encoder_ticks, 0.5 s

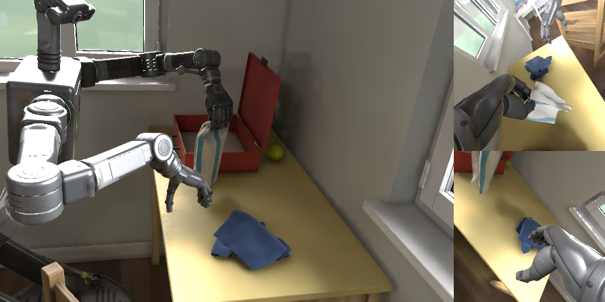R joints 89 89 -85 133 72 -56 29, 385 -306 162, -1 1 -100, 94 34 0, 81, tips 15 -1 124, 21 94 126, 4 95 125, -12 95 122, -27 94 107. L joints 95 28 -74 87 99 -71 -16, 515 17 257, 0 0 -100, -27 96 0, 1, tips 16 -42 122, 21 -58 125, 4 -58 124, -13 -54 122, -27 -55 110. Torso joints 247. Base. Camera 225 -1330 818, 22 88 -43, 97 -21 8
3058,3059,1080,3558,2872,1410,2383,81,15,-1,124,21,94,126,4,95,125,-12,95,122,-27,94,107,3123,2368,1211,3037,3172,1244,1867,1,16,-42,122,21,-58,125,4,-58,124,-13,-54,122,-27,-55,110,247,0,0,2048

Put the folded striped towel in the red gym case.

3058,3059,1079,3558,2872,1411,2382,81,15,-1,124,21,94,125,4,95,125,-12,95,122,-28,96,107,3153,2403,1231,3053,3183,1212,1902,0,17,-51,119,21,-50,122,4,-55,123,-13,-54,122,-27,-55,110,247,0,0,2048
